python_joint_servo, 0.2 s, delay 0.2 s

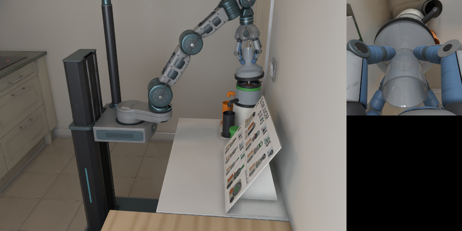R joints 18 -30 25 36 -3 112 -113, 616 35 363, 12 1 -99, -61 79 -7, 45, tips 0 -31 156, 32 0 157, 0 33 157, -32 0 157. Torso joints 578. Base. Camera 460 -1446 761, -12 90 -42, 99 12 -2
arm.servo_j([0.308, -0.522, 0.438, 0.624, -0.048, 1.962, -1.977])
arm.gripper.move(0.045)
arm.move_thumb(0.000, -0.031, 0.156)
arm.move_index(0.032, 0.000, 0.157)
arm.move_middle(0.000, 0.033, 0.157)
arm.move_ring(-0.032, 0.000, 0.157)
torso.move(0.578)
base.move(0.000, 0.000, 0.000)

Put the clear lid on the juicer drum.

arm.servo_j([0.300, -0.506, 0.506, 0.636, -0.006, 1.962, -2.023])
arm.gripper.move(0.031)
arm.move_thumb(0.000, -0.004, 0.143)
arm.move_index(-0.007, 0.000, 0.133)
arm.move_middle(0.000, -0.010, 0.131)
arm.move_ring(0.009, 0.000, 0.132)
